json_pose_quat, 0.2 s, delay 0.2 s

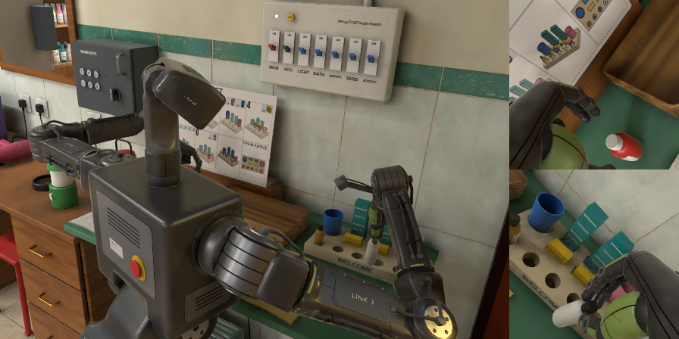R 497 -191 1001, 3 0 -100, 89 45 3, 12, tips 15 33 124, 24 60 125, 6 60 125, -10 43 56, -22 42 51. L 389 462 972, 0 0 -100, -98 18 0, 59, tips 14 -10 124, 24 -84 125, 6 -84 125, -10 -40 66, -22 -39 59. Base. Camera -384 -651 1559, 65 66 -39, 72 -69 4
{"right": {"position": [0.497, -0.191, 1.001], "rotation": [0.015, 0.525, 0.851, 0.007], "gripper": 0.012, "thumb": [0.015, 0.033, 0.124], "index": [0.024, 0.060, 0.125], "middle": [0.006, 0.060, 0.125], "ring": [-0.010, 0.043, 0.056], "little": [-0.022, 0.042, 0.051]}, "left": {"position": [0.389, 0.462, 0.972], "rotation": [0.000, -0.641, 0.768, 0.002], "gripper": 0.059, "thumb": [0.014, -0.010, 0.124], "index": [0.024, -0.084, 0.125], "middle": [0.006, -0.084, 0.125], "ring": [-0.010, -0.040, 0.066], "little": [-0.022, -0.039, 0.059]}, "base": [0.000, 0.000, 0.000]}

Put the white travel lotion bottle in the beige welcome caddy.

{"right": {"position": [0.544, -0.183, 0.984], "rotation": [0.017, 0.537, 0.844, 0.007], "gripper": 0.000, "thumb": [0.017, 0.046, 0.120], "index": [0.022, 0.053, 0.123], "middle": [0.006, 0.053, 0.122]}, "left": {"thumb": [0.015, -0.010, 0.124], "ring": [-0.010, -0.041, 0.066], "little": [-0.021, -0.040, 0.059]}}
